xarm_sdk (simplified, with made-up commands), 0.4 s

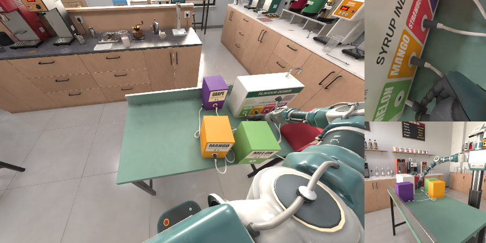R 413 -647 47, 69 47 -55, -10 -69 -72, 2, tips 16 34 125, 16 58 125, 7 45 63, -10 43 56, -22 42 51. Base. Camera 120 -37 690, 56 -24 -80, -40 -92 0
arm.set_servo_cartesian([412.7, -647.4, 47.3, -127.4, -25.3, -37.6])
arm.set_gripper_position(22)
arm.move_thumb(16.0, 34.3, 124.5)
arm.move_index(15.8, 58.3, 125.3)
arm.move_middle(6.8, 45.1, 62.6)
arm.move_ring(-10.2, 42.9, 55.5)
arm.move_little(-21.9, 42.1, 50.9)
base.move(0.0, 0.0, 0.0)

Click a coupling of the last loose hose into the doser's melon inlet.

arm.set_servo_cartesian([425.4, -653.5, 48.8, -128.6, -23.1, -34.6])
arm.set_gripper_position(0)
arm.move_thumb(19.0, 65.5, 110.5)
arm.move_index(22.4, 28.2, 110.4)
arm.move_middle(6.8, 45.2, 62.8)
arm.move_ring(-10.7, 42.3, 55.9)
arm.move_little(-21.4, 41.6, 51.5)
